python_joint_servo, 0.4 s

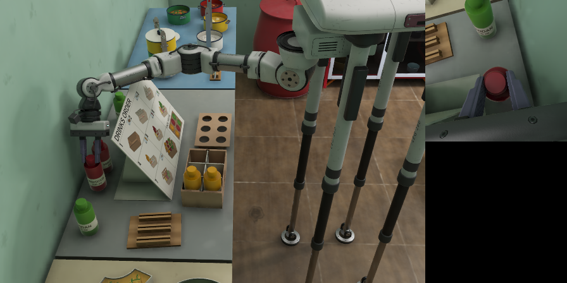R joints 31 86 -85 63 -68 71 -55, 906 135 143, 7 57 -82, 99 -12 0, 31. Torso joints 634. Base. Camera 563 1164 1065, -3 -76 -65, -100 7 -3
arm.servo_j([0.535, 1.500, -1.481, 1.101, -1.185, 1.241, -0.962])
arm.gripper.move(0.031)
torso.move(0.634)
base.move(0.000, 0.000, 0.000)

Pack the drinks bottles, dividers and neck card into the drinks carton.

arm.servo_j([0.522, 1.594, -1.441, 1.186, -1.159, 1.267, -0.829])
arm.gripper.move(0.022)
